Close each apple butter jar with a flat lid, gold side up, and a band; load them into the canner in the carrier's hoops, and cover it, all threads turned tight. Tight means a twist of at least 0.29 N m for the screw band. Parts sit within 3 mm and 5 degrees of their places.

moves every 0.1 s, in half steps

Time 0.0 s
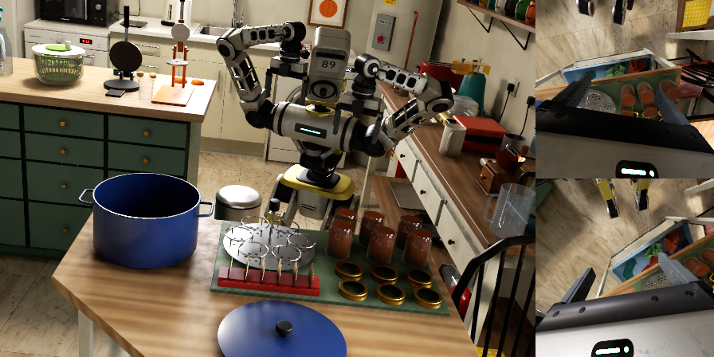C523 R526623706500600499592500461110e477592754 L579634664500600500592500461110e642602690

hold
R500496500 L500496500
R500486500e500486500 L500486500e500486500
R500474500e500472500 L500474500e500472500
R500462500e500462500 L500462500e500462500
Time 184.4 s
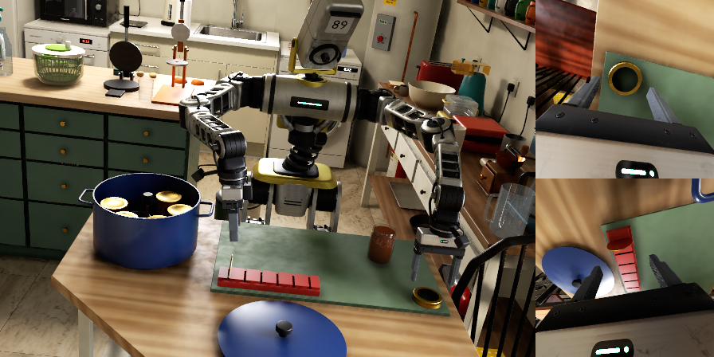C523 R498670561515599491500509600082e463620632 L622686557500599488400500500083e630615634

R499556478
R497536486498500500500
R499516492
hold
hold
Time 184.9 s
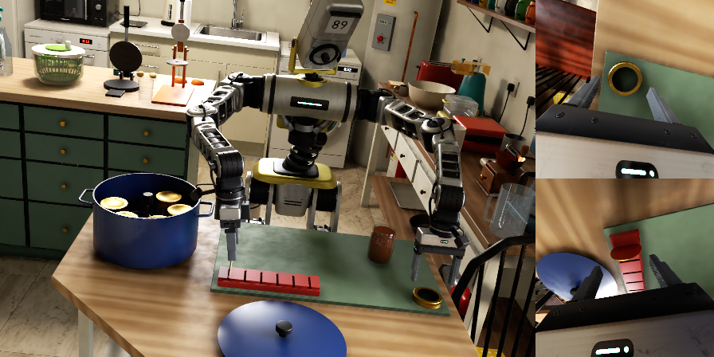C523 R498679558515598491500509600082e468624631 L622686557500599488400500500083e630615634

hold
R498508500 L500508500
R498518500 L498518498
R498534498 L498530498
R498542498 L498538498
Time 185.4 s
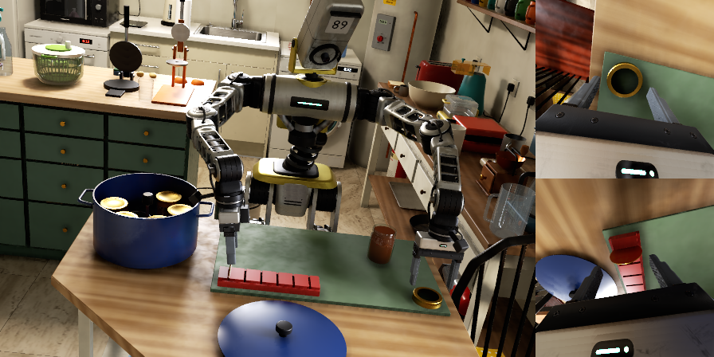C523 R498683557515598490500510600082e468626631 L622690557500599488400500500083e629617633

R498548500 L498542498
R498542500 L498540498
R500532500 L500530500
R500520498 L500518500
R500510500 L500508500
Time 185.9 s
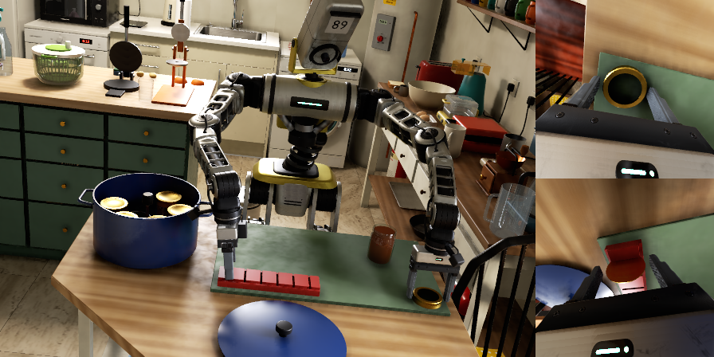C523 R498692557515598491500510600082e470631632 L622699557500599488400500500083e627623633

hold
hold
L500500500
R500500500500500500481 L500500500500500500481
hold
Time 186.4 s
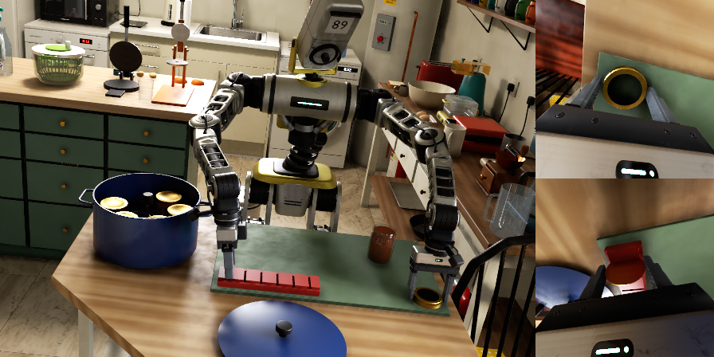C523 R498693557515598491500510600065e470631632 L622699557500599488400500500072e627623633

hold
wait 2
R502498500 L500496500
R502492500e500488498 L500490500
R502474500 L500472500
R500456502 L500450500
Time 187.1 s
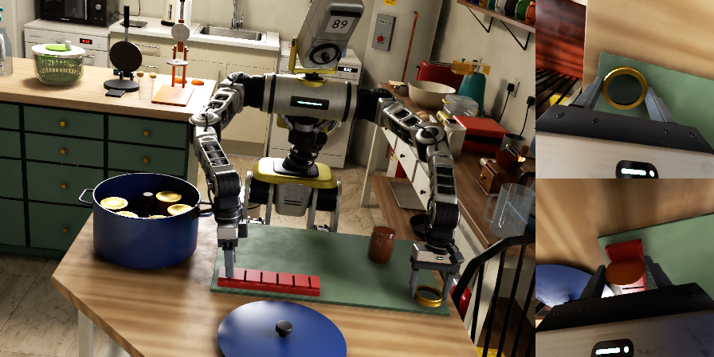C523 R498690557515598491500510600065e469629631 L622697557500599488400500500072e627621633

R500434506 L500424500
R500420506 L500410500
R500426506 L500422500
R500448506 L500446500
R500476502 L500474500
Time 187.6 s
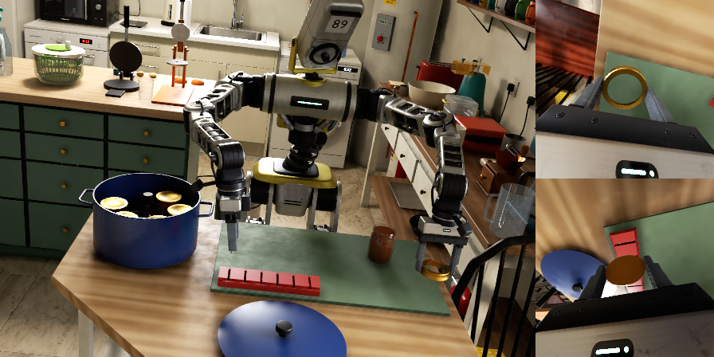C523 R498673559515598490500510600065e465621632 L622678557500599488400500500072e631611634

R500492500
hold
hold
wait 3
R500502500
hold
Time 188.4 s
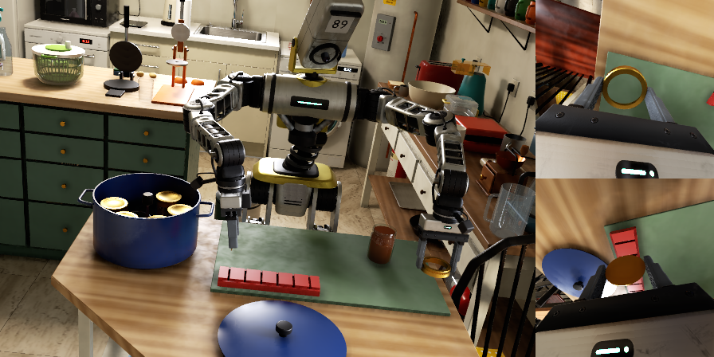C523 R498672559515598491500510600065e465621632 L622677557500599488400500500072e631611634

hold
hold
R518500503494490498500 L500488502500496500500
R539498510486478497500 L500474504500490502500
R569496520474462494500e465506514 L499464508502470502500e498470504
R594494528464448494500e463506516 L493466514504450502500e496468504
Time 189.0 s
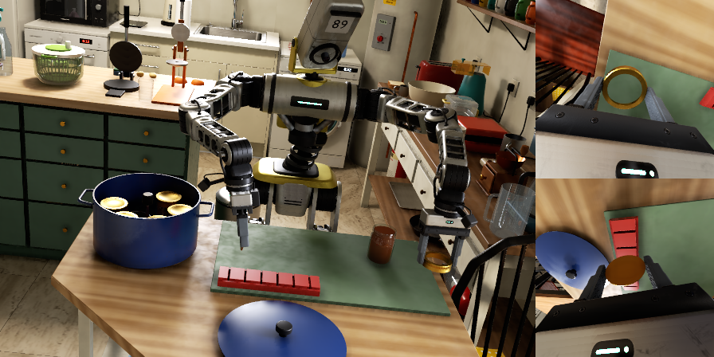C523 R506672561519597483485520597065e461622633 L622672558501599489401499490072e631607635

R610490535456438497500 L491476521504428502500
R617486537452434499500 L492488525504412502500
R621482539448436501500 L492494527504402502500
R619482541444438506500 L488494529504400502500e504488504
R617482543442442510500 L490496529504398500500e504492506
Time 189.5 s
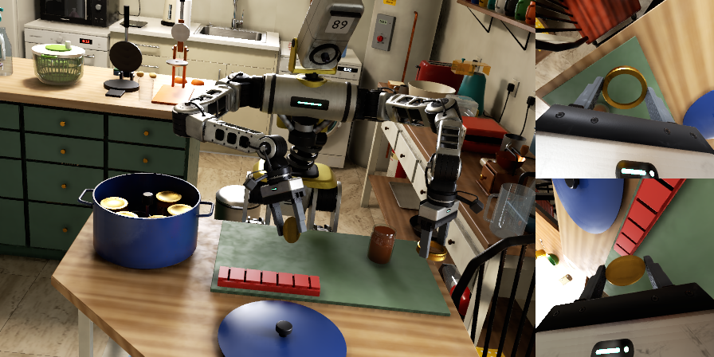C523 R537668570535583457438555555065e458625635 L619668564506600495437500422072e632602636

R615482543439444514500 L490496527502400496500
R615484545437448518500 L492496527502404494500
R613484549435450520500 L492496525500414496500e506498504
R614484553431454524500 L493496518500434496500
R610482555430460526500 L497498512500456496500
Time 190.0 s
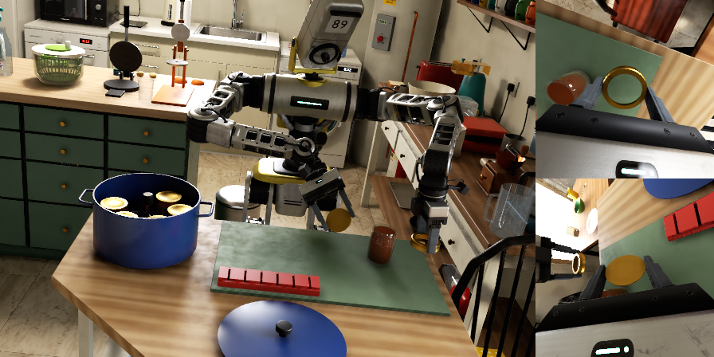C523 R567664583549558435417553485065e469627631 L617667571511599502512501401072e633600637

R606478557428464529500 L496498506500478498500
R602478558428470531500
R597486552436476528500
R587500545447482523500
R564520528465490516500
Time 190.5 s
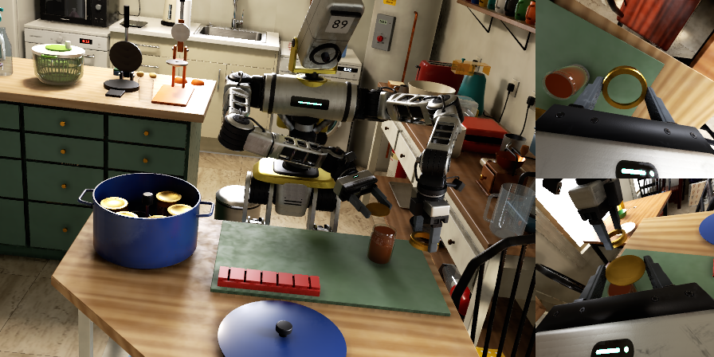C523 R594660598556528422418508443065e493628629 L617667572512599504522501402072e632600637

R543536515483496509500
R522534505
R510526503498500500500 L500500498498498500500
R502514500
R500506500 L500500500500500500500
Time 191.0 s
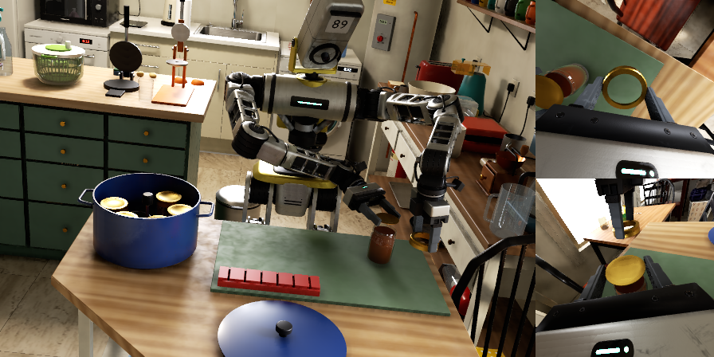C523 R600668600556524421419500442065e501633631 L616667571512599503523500403072e633600637

hold
hold
R500506500
R500514498
R500522498
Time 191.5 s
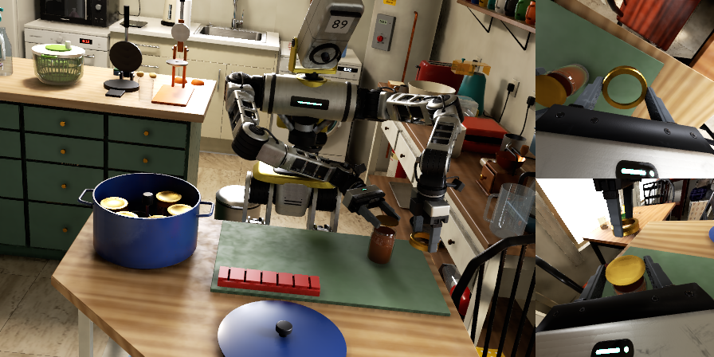C523 R600669599556524421419500442065e501634631 L616667571512599503522500403072e632600637

R502526500
R502526502e502504502
R500522500502498500500e504504502
R500514500
R500510500
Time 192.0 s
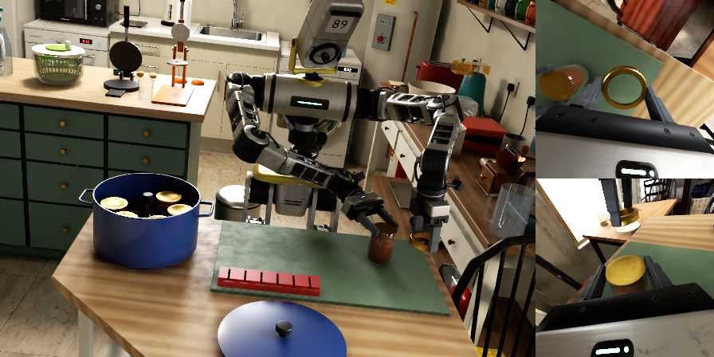C523 R600675600557524422419501441065e502636632 L616667571512599503522500403072e632600637

R500504500
hold
hold
R500502500500500500517
hold
hold
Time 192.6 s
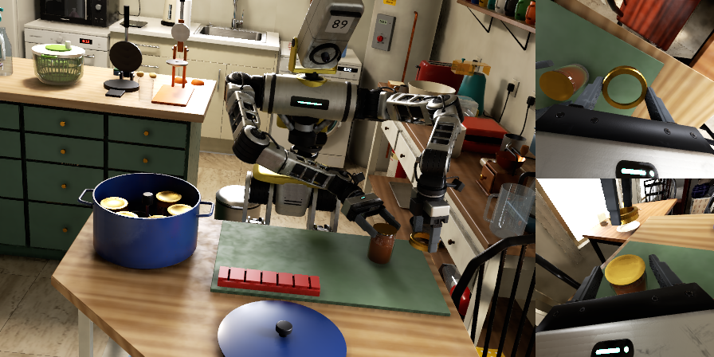C523 R600675600557524422419500441082e502637632 L616667571512599503522501403072e632600637

hold
R500502500 L500500502
R500506500 L497500508
R500516500498500500500 L487498523
R502530500 L475498544
R502538500496500498500 L462500565
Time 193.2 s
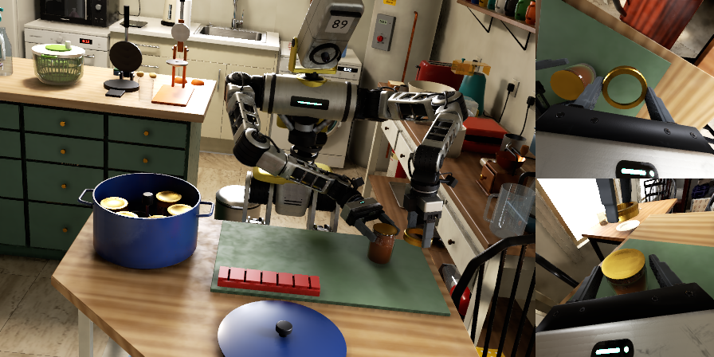C523 R601680599557523421419500441082e503639633 L613667578512599503522500403072e636597640

R500542498 L453500581
R500538498498500498500 L449498587
R500528500498500498500 L449498587
R500516500 L457498575
L469498554
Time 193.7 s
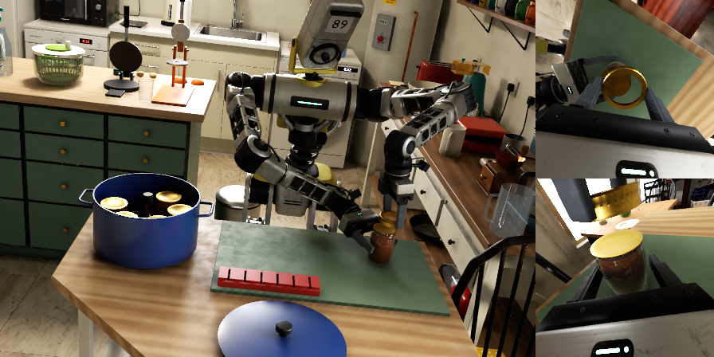C523 R601687599557521421419500441082e504645635 L601667599512599503522500402072e643592647

L482500531
hold
hold
hold
L498506500
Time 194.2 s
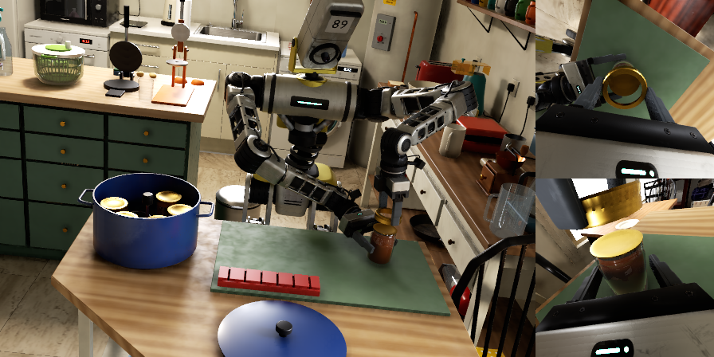C523 R601687599557521421419500441082e504645635 L599667602511599503522501403072e643591647

L498512500
L500522500
L500528498
L500530498
L500526500
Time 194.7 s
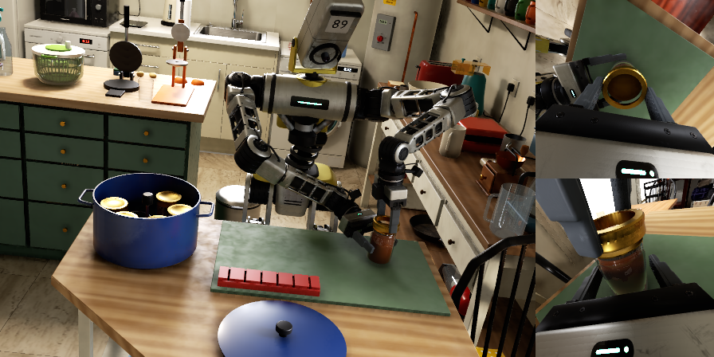C523 R601687599557521421419500441082e504645635 L599673601512599503522501403072e643594646

L500522500
L500520500
L500514500
L500508500
L500504500
hold
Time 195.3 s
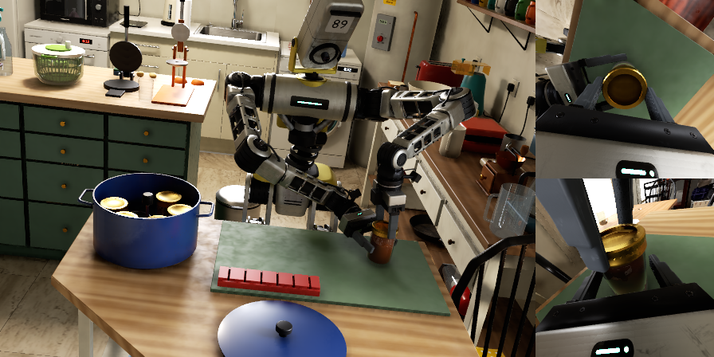C523 R601687599557521421419500441082e504645635 L599677602512599503522500403072e642595645

hold
R500500500500500500479 L500504500500516500500
L500504498500536500500
L500504498500564500500e504500504
L500504498500588500500
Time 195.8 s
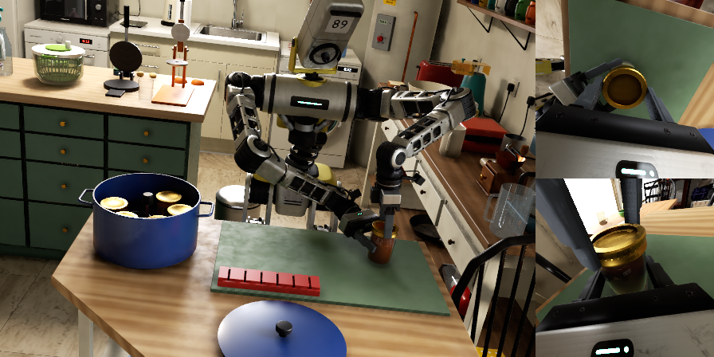C523 R601687599557521421419500441067e504645635 L599677602512599499489500401072e643595645

L500506498500602500500
R500500500500500500493 L500506498500610500500
L500504496500612500500e521508515
L500504496500614500500
L500504498500614500500
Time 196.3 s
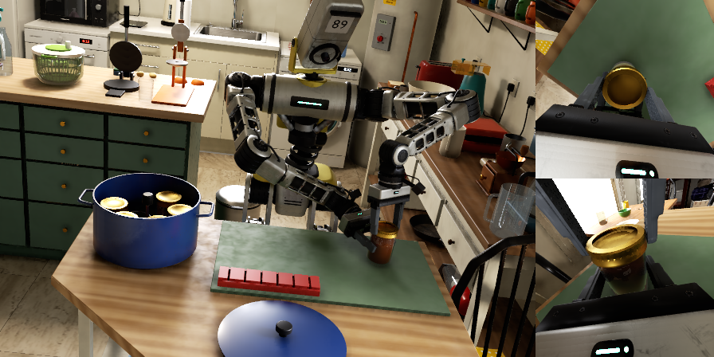C523 R601687599557521421419500441067e504645635 L599677601506599490410500455072e648597649

L498504498500614500500e519510515
L498504498500612500500
L498504498500612500500
L498504498500614500500
L498504500500614500500e508512505
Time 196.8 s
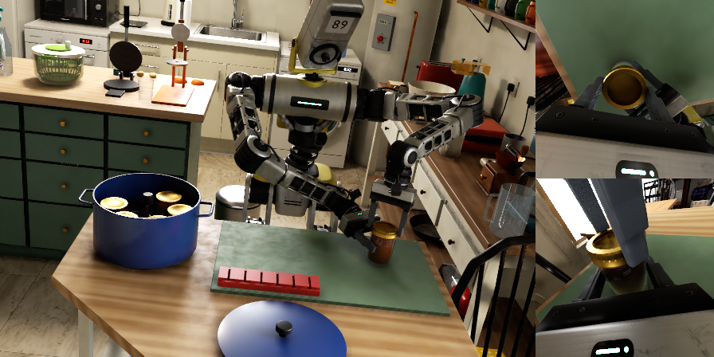C523 R601687599557521421419500441067e504645635 L598677601494599490415500553072e653601652

L498504500500612500500
L498504500500612500500
L498504500500614500500
L498504500500614500500e493508490
L498504500498614500500
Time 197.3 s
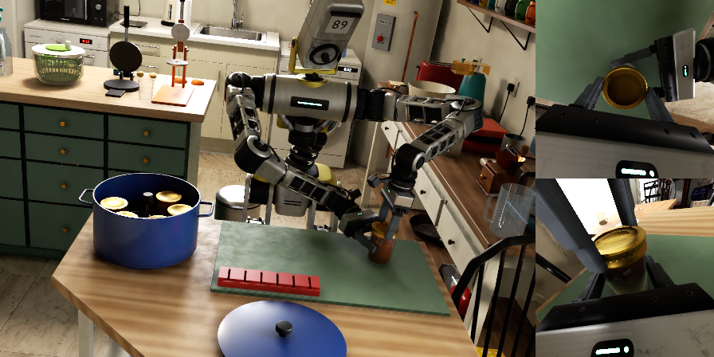C523 R601687599557521421419500441067e504645635 L598677602488599500501500600072e653604652

L500504502498614500500
L500504502500614500500
L500504500500612500500e485506483
L500504500498612500500
L500504500498614500500
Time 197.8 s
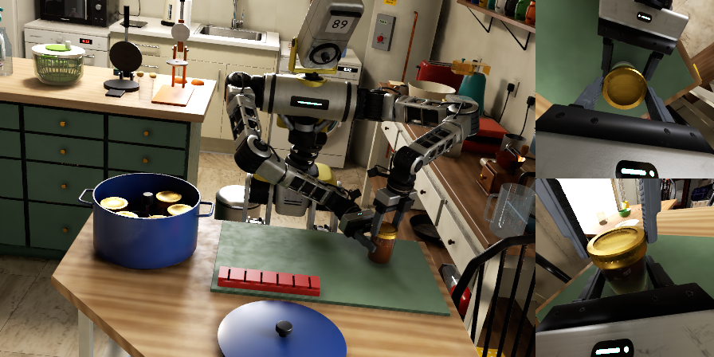C523 R601687599557521421419500441067e504645635 L598678602494599510586500551072e650606648

L502504500500614500500
L502504500500612500500e485500487
L502504500500608500500
L502504500500600500500
L502504500500576500500
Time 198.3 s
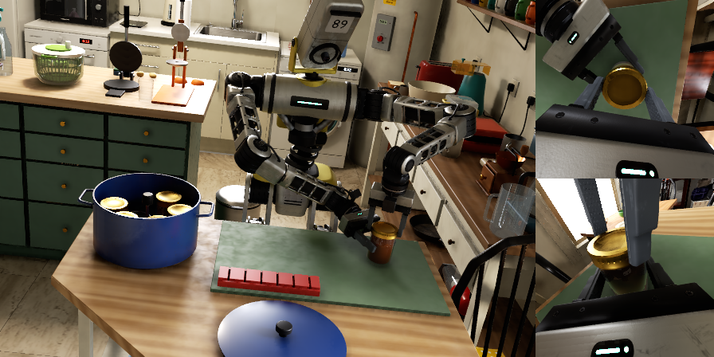C523 R601687599557521421419500441067e504645635 L599678602505599511592500460072e647607645

L502504500500552500500
L500504500500528500500
hold
hold
L500504500500500500510
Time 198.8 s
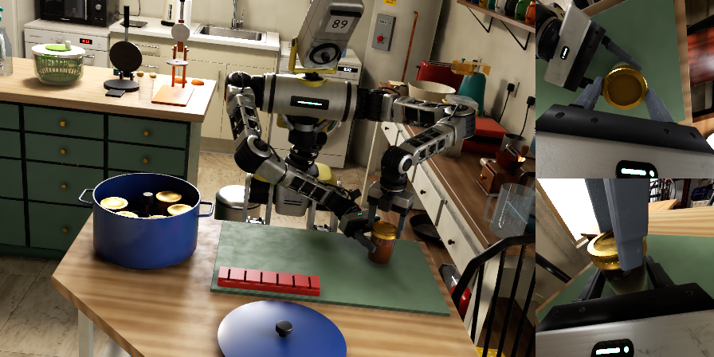C523 R601687599557521421419500441067e504645635 L599678602506599510584500445072e646607645

L500504500500494500509
L500504500498476498500
L500500500496454496500e500490502
L500498500494428494500
L500498498492406495500
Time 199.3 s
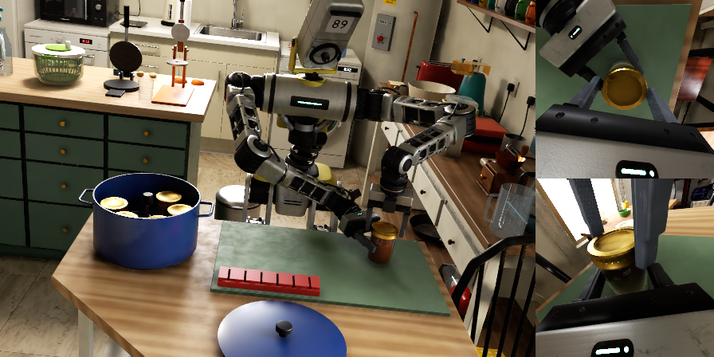C523 R601687599557521421419500441067e504645635 L599678602505599509599496483081e646606645

L500500500490394495500
L500500500492390493500e504490506
L500498500492388495500
L500498498492388495500
L500500500492390497500
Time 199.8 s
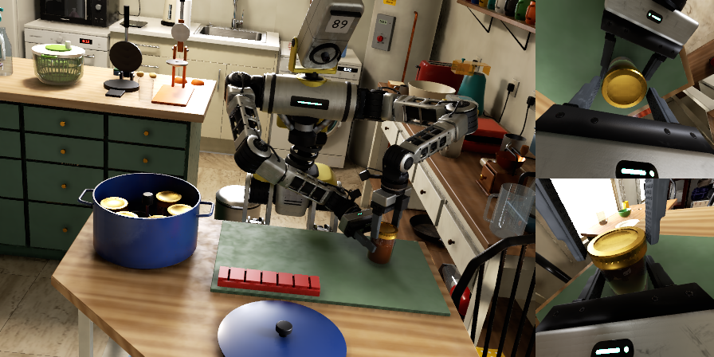C523 R601687599557521421419500441067e504645635 L599678602504600505566494575081e648605646

L500500498494390496500e502492504
L500500500494388498500
L498500500494388498500e500488504
L500500500494388498500
L500500500496390500500
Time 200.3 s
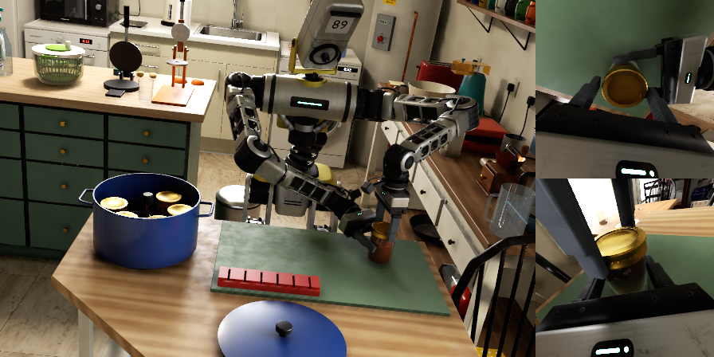C523 R601687599557521421419500441067e504645635 L598678602502600502471498596081e648602647

L500498498496394500500
L500500500496404500500e502492504
L498500500496426500500
L500500500498450500500
L500500500500474500500
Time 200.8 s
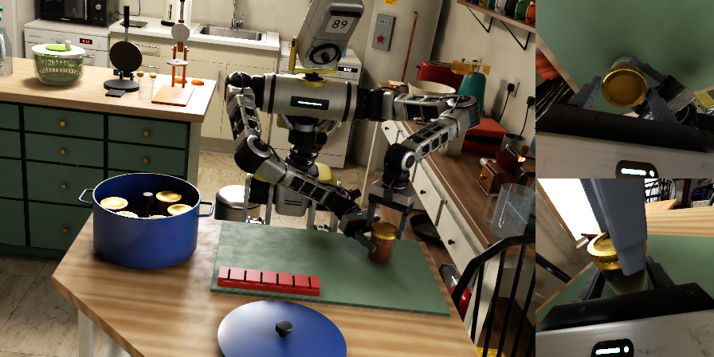C523 R601687599557521421419500441067e504645635 L598678602500600500417500556081e649601648

hold
L500500500
hold
L500500500500500500482
hold
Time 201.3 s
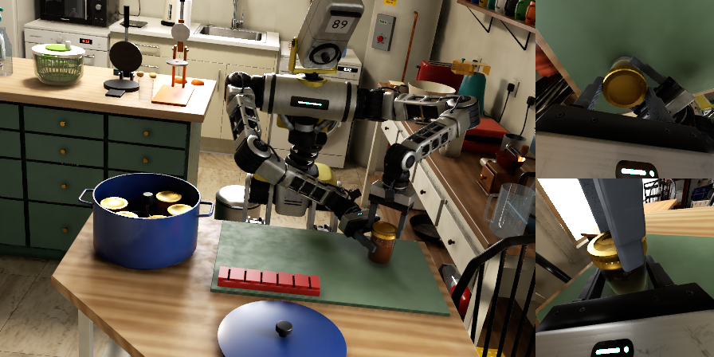C523 R601687599557521421419500441067e504645635 L598678602500600500416500554072e649601648

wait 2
L500500500500502500500
L500500500500508500500
L500500500500518500500
L500500500500540500500
L500500500500564500500
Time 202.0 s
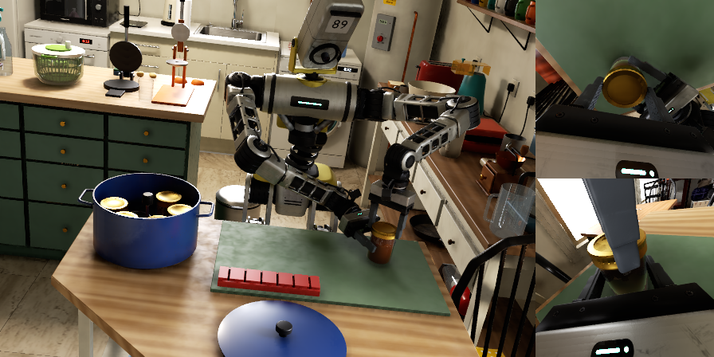C523 R601687599557521421419500441067e504645635 L598678602500600500425500566072e649602648

L500500500500584500500e502500502
L500500500500598500500
L500500500500604500500
L500500500500606500500
L500500500500606500500e502502502
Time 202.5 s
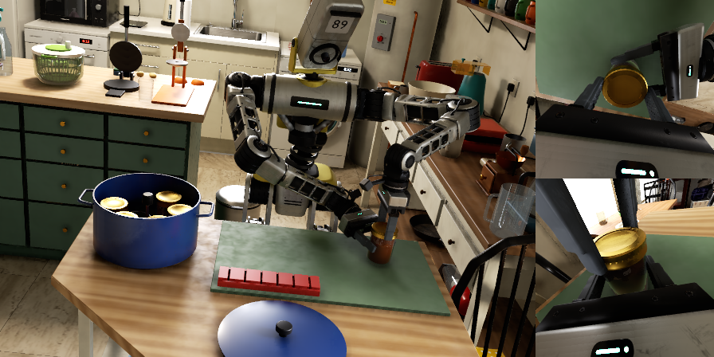C523 R601687599557521421419500441067e504645635 L598678602500600500503500600072e650604648

L500500500500606500500
L500500500500606500500
L500500500500606500500
L500500500500604500500e502506500
L500500500500600500500
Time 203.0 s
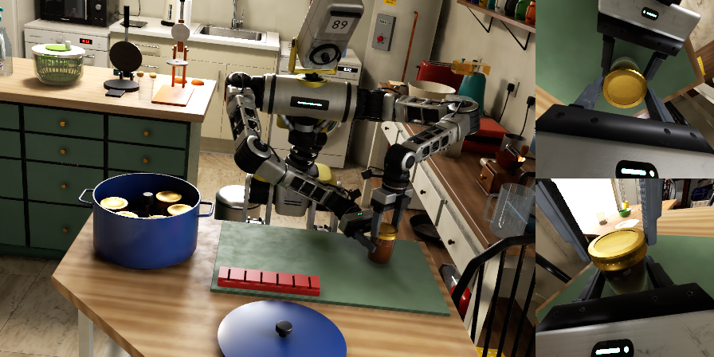C523 R601687599557521421419500441067e504645635 L598678602500600500584500554072e650605649

L500500500500590500500
L500500500500578500500
L500500500500562500500e498500498
L500500500500552500500
L500500500500540500500
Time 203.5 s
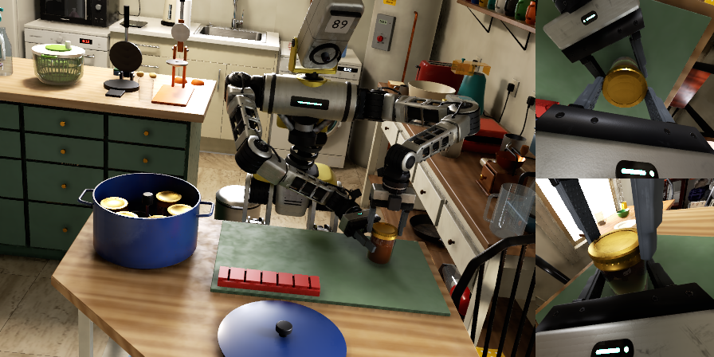C523 R600687599556521420418500443067e505646635 L598678601500600500600500493072e650606649

L500500500500526500500
R502500500
hold
hold
R502500500500494500518
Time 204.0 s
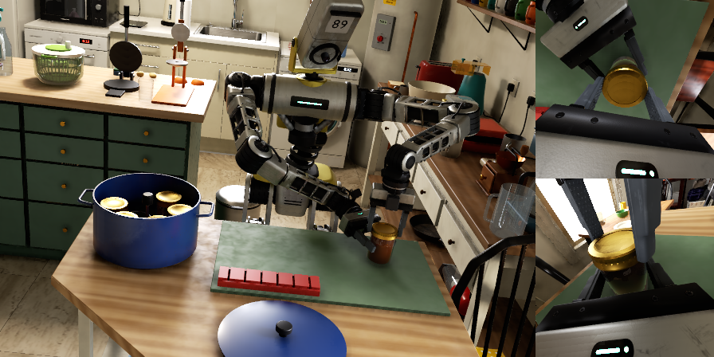C523 R600687599555521419417500443067e505646636 L598678601500600500599500484071e651606649

R500500500
R496498504 L500500502500500500500
R491496515 L500500500500492500500
R480486529502500502500 L500500500500490500500
R468476540506500504500 L500500500500492500500
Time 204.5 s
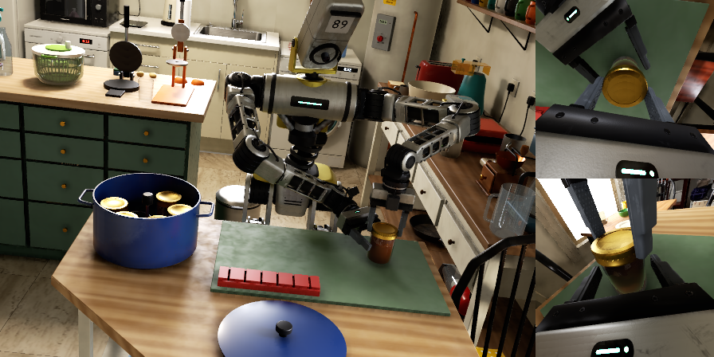C523 R598686602557522421419500442085e502645635 L598678601500600500599500486071e651606649

R462462540515500511500
R462450534525500518500e468434474 L500500500500498500500
R465436524538500528500e474410474
R469430516546502533500
R460428508550504531500
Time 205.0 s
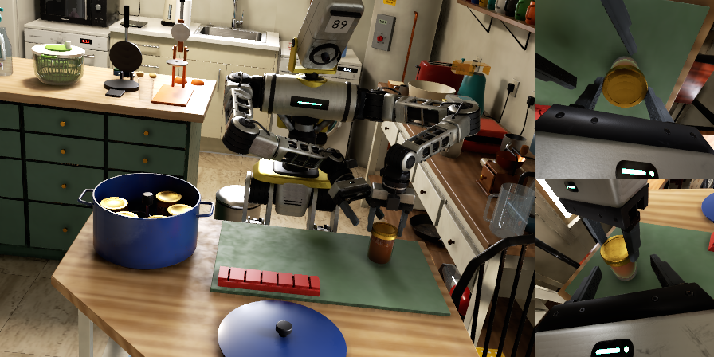C523 R589672610550551430418500442085e494627629 L598678602500600500599500488071e651606649

R444432504548506523500 L500496500
R419442491543514509500 L500488500
R394452479538522498500 L498476500
R376458472535528490500 L484466499500496500500
R368464468533534486500 L468460500500492500500
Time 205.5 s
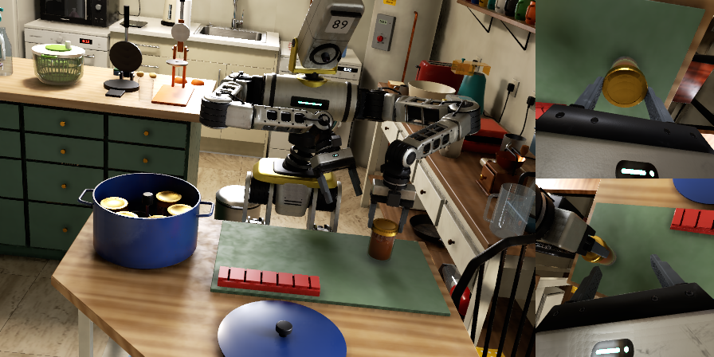C523 R566658607538577448411515456085e473614630 L597675602500600500599500489071e650605649

R364470470533542484500 L446468499500488500500e466478476
R362472475535548482500 L426482499500486500500e452480465
R359476483539556478500 L410492498500482500500e439486458
R357482489541564475500 L402496498500480500500e431490456
R357486495541570475500 L400496500498480500500e427494458
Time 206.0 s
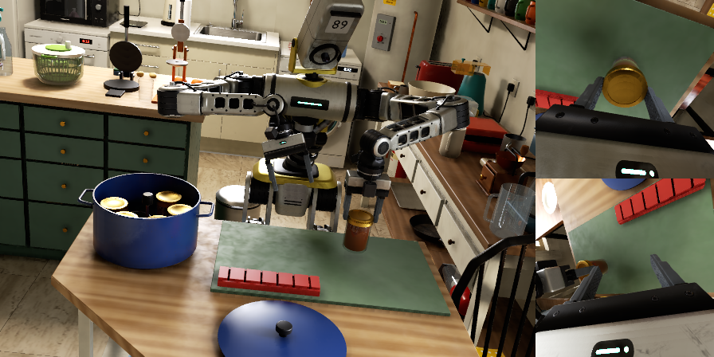C523 R529651601532585459408539508085e443615644 L578671601500600500600500503071e637601639

R358484497541572477500 L400498500498480500500e424494463
R356484497541574479500 L402498500500480502500e420496467
R355482495539576482500 L402498500500480502500
R358482497537576484500 L406496504500480500500
R358480497535576486500 L414496509500482500500
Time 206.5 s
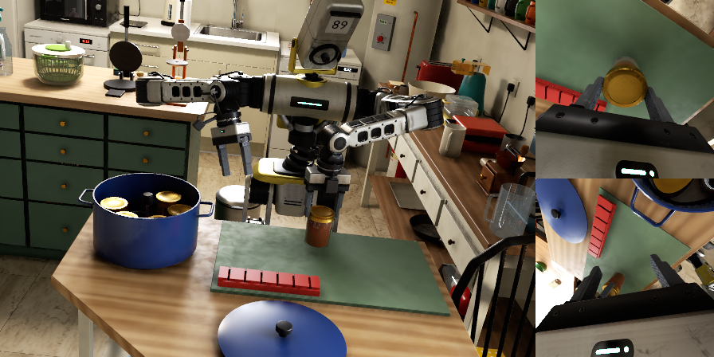C523 R492646600526592471446539575085e425615663 L551671602500600500598500522071e615600631

R364480499533574488500e471488552 L435498512500486500500
R376480498529568490500 L457498511498490500500
R404484500522552493500 L480498507
R436492500516536497500 L494496502
R468496500508518499500
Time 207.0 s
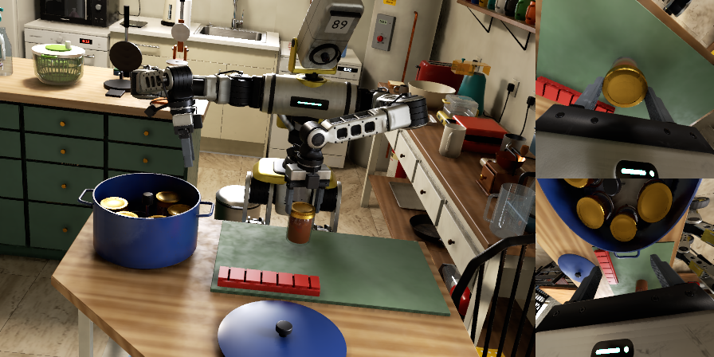C523 R463642600521596481496521598085e421613672 L541671604500600499596500529071e607600630

R490498499
hold
R500500500
L500498500
L500504498
L500510498
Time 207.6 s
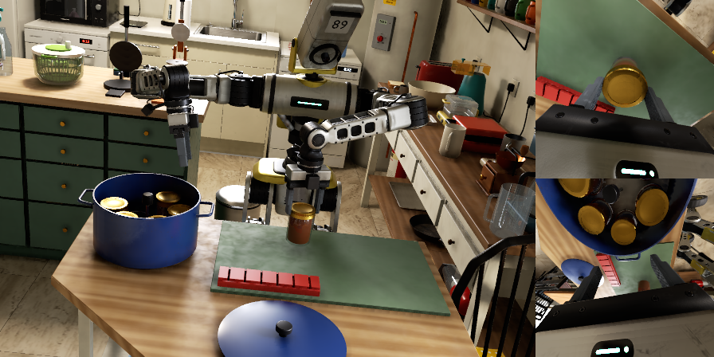C523 R461642600521596481499520598085e421613672 L541671603500600500596500529071e607600630

L500520500502500500500
L502526500
R500500500500502500500 L502526500
L500520500
R500500500500500500500 L500512500
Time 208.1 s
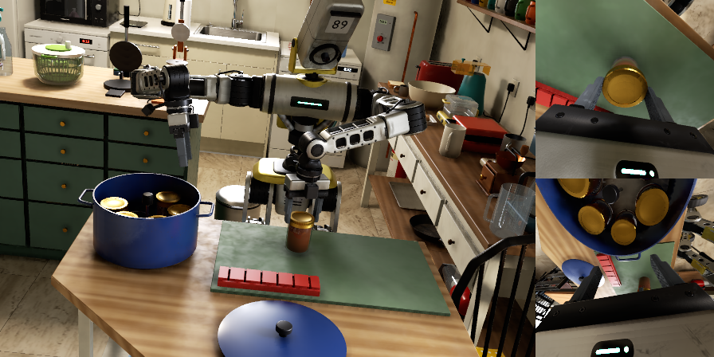C523 R461642600521596481499520598085e421613672 L541678603500600500596500529071e606604629

L500506500
hold
hold
L500502502500500500512
hold
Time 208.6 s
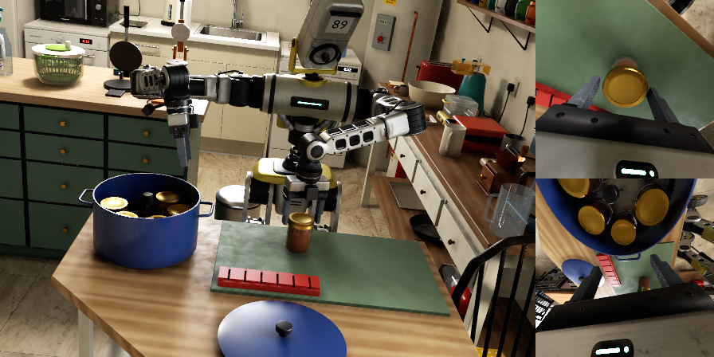C523 R461642600521596481499520598085e421613672 L541678603500600500596500529083e606604629

L500498500
R504500502500502500500 L500484500
R512502501502504500500 L500466500
R536508502506514500500 L510446499500490500500
R562514502510524501500 L524432496500476500500e523458513
